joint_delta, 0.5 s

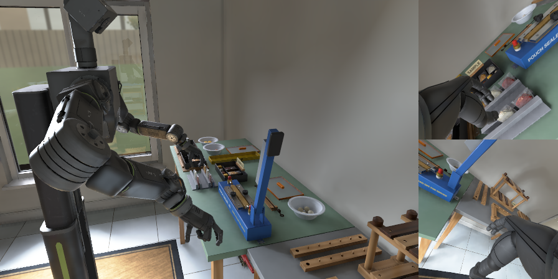R joints 17 87 -66 131 6 -55 100, 344 -359 142, 0 0 -100, 94 -34 0, 74, tips 13 -4 105, 20 83 106, 6 83 105, -9 34 55, -18 33 50. L joints 3 47 -31 111 16 -58 45, 449 257 97, 0 0 -100, -100 -1 0, 20, tips 13 -23 104, 20 -56 105, 5 -55 105, -8 -33 56, -18 -33 50. Torso joints 865. Base. Camera 218 -972 652, 23 92 -32, 97 -25 -2

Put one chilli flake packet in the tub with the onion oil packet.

R500500500500500501500499t500500500i500500500m500500500r500500499l500500500 L509454478519456454513499t500500500i500501500m500500500r500500501l500500500 B500500500
